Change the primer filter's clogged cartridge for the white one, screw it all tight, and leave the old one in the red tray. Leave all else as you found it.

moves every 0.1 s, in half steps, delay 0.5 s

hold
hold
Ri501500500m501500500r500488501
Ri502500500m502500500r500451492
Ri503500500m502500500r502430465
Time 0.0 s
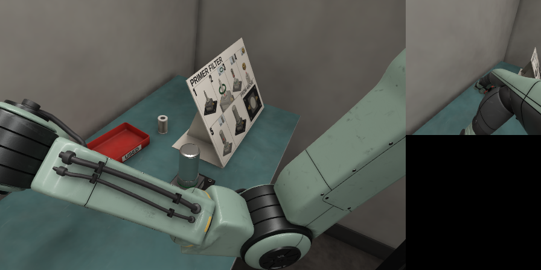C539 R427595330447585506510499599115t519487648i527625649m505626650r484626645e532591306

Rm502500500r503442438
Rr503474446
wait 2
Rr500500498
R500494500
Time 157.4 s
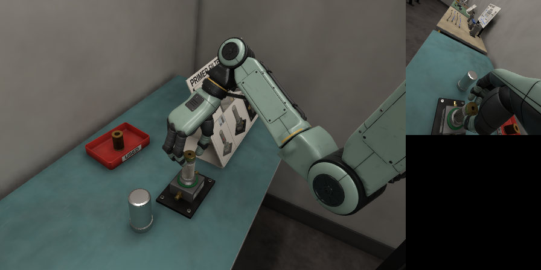C539 R503623377500600500417500444033t520529648i531582650m508582650r486549579e570588329

R502500500500506500500t502523494i498491497m500489495r500500498
R502500500500512500500t503532490i498486495m499485493r500500496
R500500500500522500500t503529490
R500500498500528500500t503530490i498484495m499484494r500500497
R500498498500530500500t503530489m500484493r500500497
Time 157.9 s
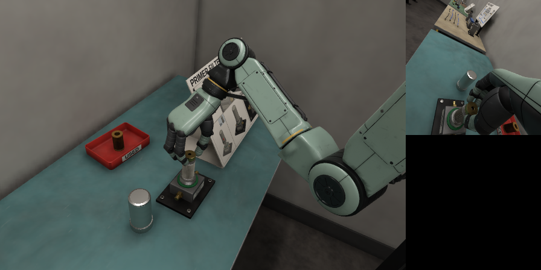C539 R503623377500600500416500446026t520530649i531576650m508577650r486549579e570588329

R500500498500530500500t504533488i497483494m499482493r500500497
R500500500502530500500t505537485i496482493m499480491r500501497
R500500498502540500500t505541483i496480492m499479490r500501497
R500500498500558500500r500501497
R500500498500570500500r500501497
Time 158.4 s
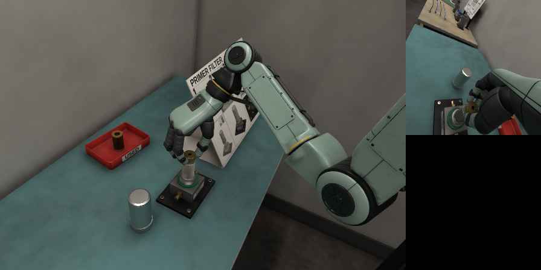C539 R503623377500600500407500462021t519534648i532574650m508576650r487549575e573589325

R500500498502570500500
R500500498502564500500
R500500498502560500500r500501499
R500500498500560500500
R500500498500558500500
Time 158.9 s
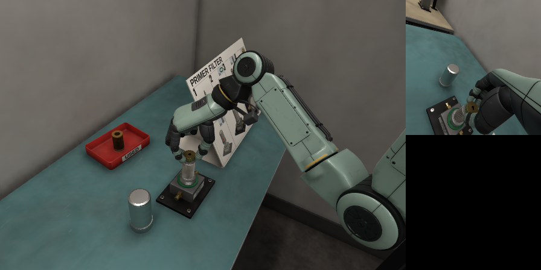C539 R503624377500600499400500504021t520535648i532574650m508575650r486550570e579590315

R500500498502558499500
R500500498502558499500
R502500499500558500500
R502500499500556500500
R500500498500560498500
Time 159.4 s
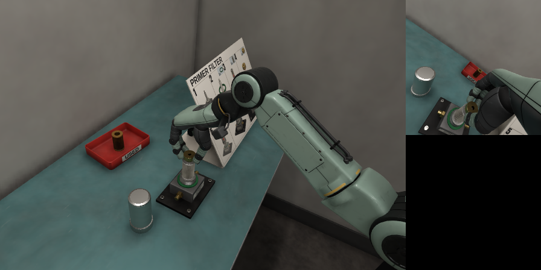C539 R503624377500600499421500561021t520535648i532574650m508576650r486551568e588590305

R500500498500564498500
R500500498499568498500
R500500498499574498500
R500500498500578498500
R500500498500556498500
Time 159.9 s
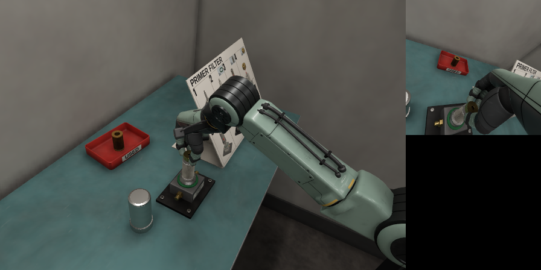C539 R503624377500600500465500594021t520535648i532574650m508576650r486551568e589590307

R502500499498522500500
R502500499498504500500
hold
R500500500500500500500
hold
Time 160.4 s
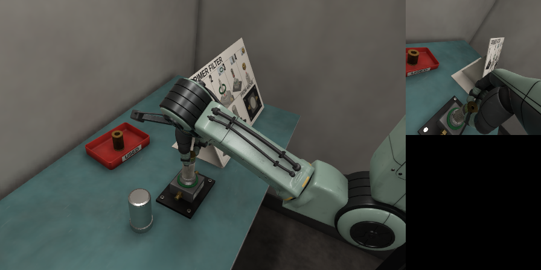C539 R503624377500600501532499595021t520535648i532574650m508576650r486551568e575590315

hold
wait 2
R500500498500498500500t502522494i498490497m499489496
Rt500501500i500499500m500499500
R502500499500496500500t500499500i500501500m500501500
hold
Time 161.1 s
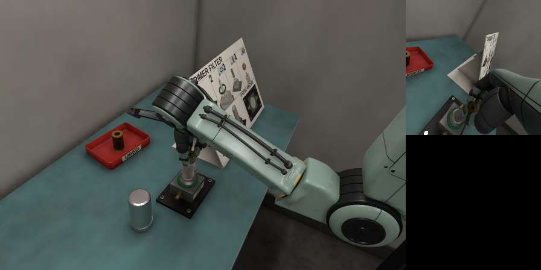C539 R503624377500600500537500593021t520535648i532574650m508575650r486551568e572590316

R500500500500494498500t499500499i500500499m500500499
R500500500500486498500t499500500i499500500m500501500
R500500500500458500500t499496500i500504500m500505500r500500501
R500500500498430501500t499494500i499507500m500508500r500498505
R502500499500424502500t500496500m500506500r500499506
R502498499501430502500t500499500i499503500m500502500r500499506
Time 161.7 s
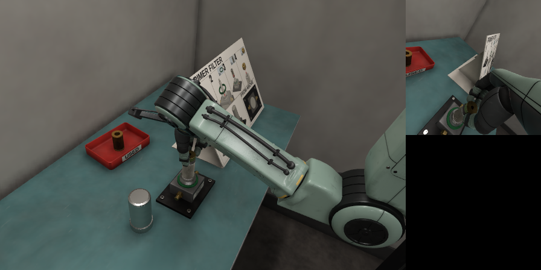C539 R503624377500600500535500594025t521532649i532577650m508577650r486551568e573590315

R500498500500434502500t500501500r500499506
R498498501500438502500m500499500r500499505
R498500501501442502500t500501500r500499504
R500500500501442502500
R502498500500444502500
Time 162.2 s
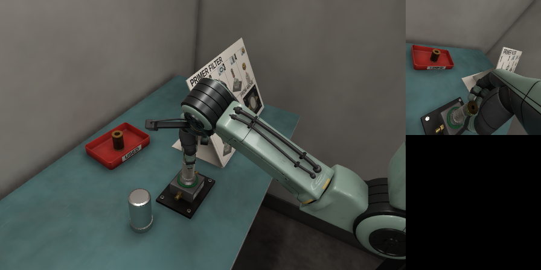C539 R503624377501600499490501599037t519527649i531583650m508584650r486550572e584590311

R501498502500444502500
R500500502500442502500
R500500502500442500500
R500500500498440500500
R500500500498438500500
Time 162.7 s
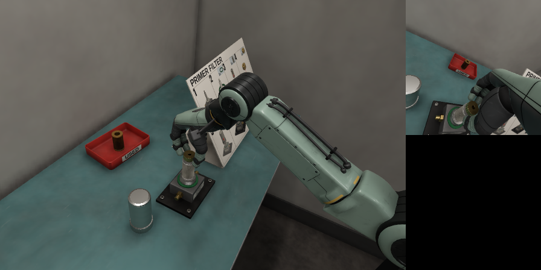C539 R503624377501600500436501577036t520528649i531584650m508584650r487549579e590590305

R500500500498432500500
R500500500498424500500
R500500502498420500500
R500500502498414500500
R500500500498426500500
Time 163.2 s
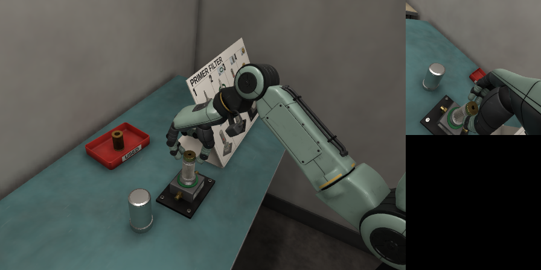C539 R503624377501600500405501530036t520529649i531584650m508584650r487548580e584590308

R500500500499462498500
hold
R502498499
hold
Rt500503500i500497500m500497500
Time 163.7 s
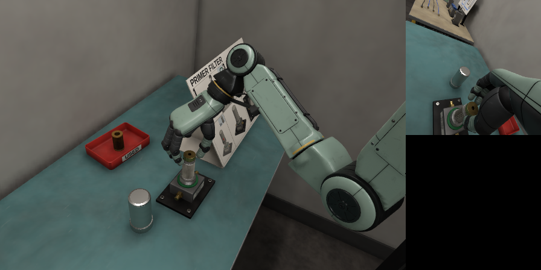C539 R503624377500600501409500458036t520529649i531584650m508584650r487548580e573589325

R500502502498502500500t500504500i500496500m500495500
R500502500500504500500t500504500i500496500m500495500
R500500500t500504500i500495500m500495500
R500498498500502500500t499499500i500496500m500495500
R500500500i500495500m500500499
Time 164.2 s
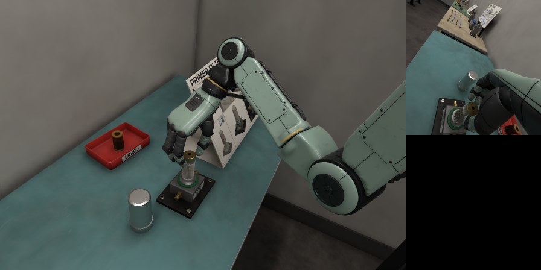C539 R503623377500600500418501443036t520529649i531584650m508584650r487548580e570588329

R500500500500504500500t500499500i500495500m500500499
R502500500500506500500t501507498i499498499m500496498
R502500500500524500500t502521495i498492497m500489497r500500497
R500500500500558500500t503528492i498488496m499486495r500500496
R500500500500580500500t503530490i498485495m499484494
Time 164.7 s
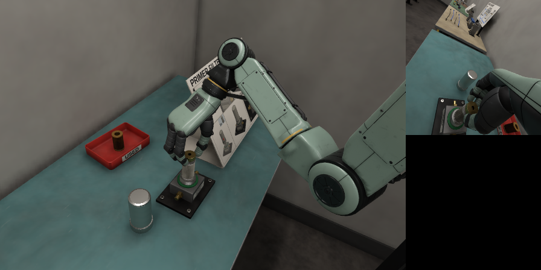C539 R503623377501600500416500445026t520532649i531577650m508578650r487548580e570588329

R500500500502582500500t503533488i498483494m499483493r500500497
R500500500502578500500t503536485i497481493m499481491r500500497
R500500500502570500500t504540483i496480492m499479490r500500497
R500500500502564500500r500501497
R500500500502560499500t503539483r500501497
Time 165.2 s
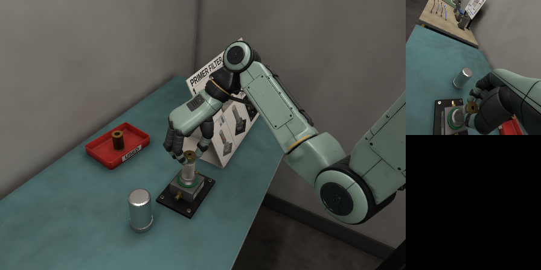C539 R503624377501600499406501466023t520534648i531576650m508576650r487549577e574589323

R500500502502558499500r500501497
R501500502502558500500
R502500500500558500500r500501498
R502500500500558500500
R502500500500556500500
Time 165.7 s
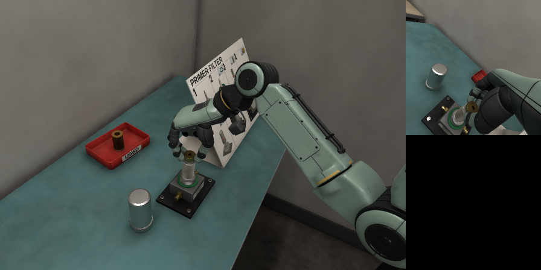C539 R503624377500600499407501536021t520535648i531575650m507576649r487549572e585590307

R502500500500556498500t502539483r500501499
R502500500500560498500
R502500500500564500500
R502500500500568500500
R502500500500574498500
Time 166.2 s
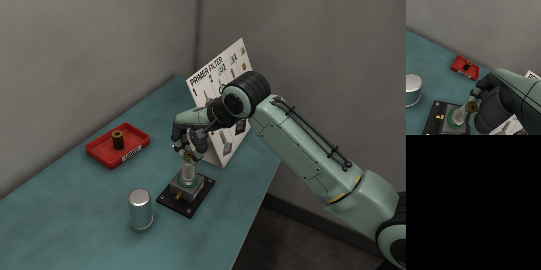C539 R503624377500600499441501581021t521535648i530575650m507576649r486550568e590590305

R502500500499580498500
R502500500499558498500
R502500500499524498500t501539483
hold
hold
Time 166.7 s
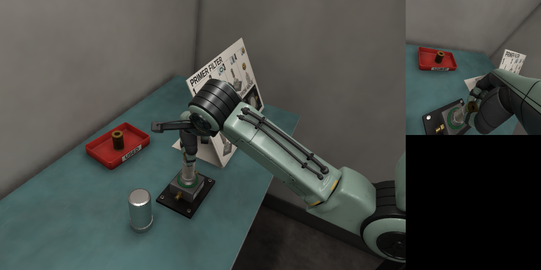C539 R503624377499600500496500600021t521535648i530576650m507576649r486551568e583590311

R502498500500500500500
hold
hold
Rt500539483
Rt500530489i498485495m500484493
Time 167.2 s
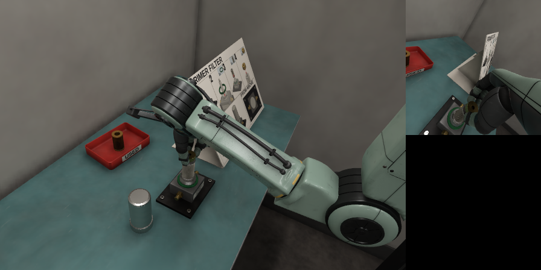C539 R503624377500600500537500593021t520535648i530575650m507576649r486551568e572590316

R502500500500496500500t500510497i499495498m500494498
R504500501t500499500i500501500m500501500
R504500499498496500500
R502500499498494500500i500501500m500501500
R500500500500492500500t499501500m500501500
R500500500500486500500t499499500i499502500m500503500
R500500500500458500500t499495500i499506500m500506500r500499503
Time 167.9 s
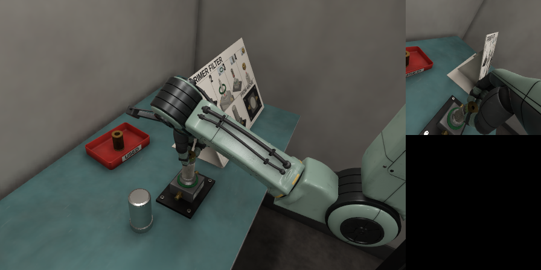C539 R503624377500600500537500593022t520534648i531575650m507576649r486551568e572590316

R500500500500430502500i500507500r500497507
R502500499500424502500t500497500i501504500m501503500r500497508
R502498499500430502500t500501500i501500500r500499507
R498498500501434502500t500501500i500499500r500500505
R498498501501436502500
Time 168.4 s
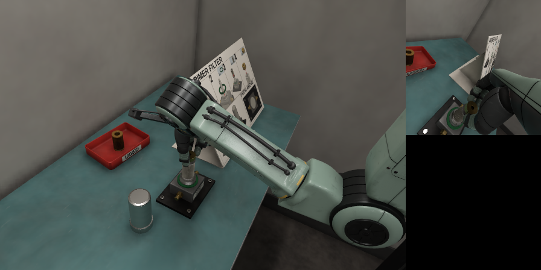C539 R503624377501600500530500595027t520532649i531578650m507578649r486551568e574590315

R500498502500440502500r500500502
R500498500500442502500
R500500500500444502500
R500500500500444502500
R500498502500442502500
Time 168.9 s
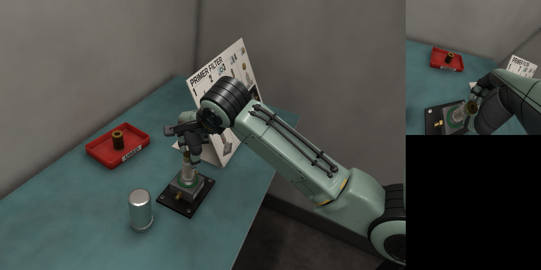C539 R503624377501600499466501594035t520529649i531583650m508583650r487549578e588590308

R500498502500442502500
R500500500500440502500
R500500500500438500500
R500500500498432500500
R500500502498426500500
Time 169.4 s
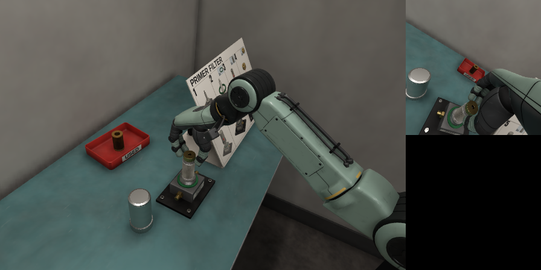C539 R503624377501600500421501561035t520529649i531583650m508583650r487549580e588590305

R500500502498420500500
R500500500499412498500
R500500500499426498500
R500498502498464500500
R500498500498492500500
